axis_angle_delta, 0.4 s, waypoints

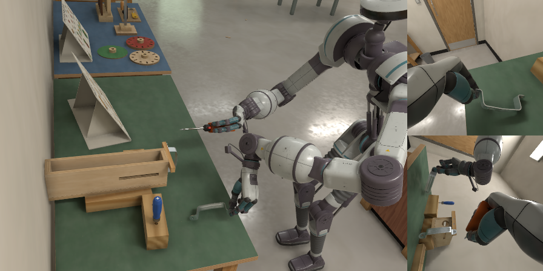R 703 11 998, 98 16 -14, -7 85 52, 36, tips 26 30 154, 32 87 155, 4 86 154. L 700 346 865, 36 5 -93, 15 -99 1, 0, tips 20 -50 152, 25 -65 154, 9 -54 79. Base. Camera 1146 1197 1888, -26 -76 -60, -97 23 13

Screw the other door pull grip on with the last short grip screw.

right position: 0.0 0.0 0.1; rotation: -0.03 1.00 -0.03 0.1; gripper: 2.0; thumb: 0.1 2.8 -0.8; index: -0.1 -1.8 -0.4; middle: 0.1 -0.7 -0.3
left position: 0.7 0.1 1.9; rotation: 0.04 -0.43 -0.90 1.7; gripper: 0.0; thumb: 0.6 -1.6 -0.5; index: 0.3 1.6 -0.7; middle: 0.0 -0.2 0.0
base: 0.0 0.0 0.0
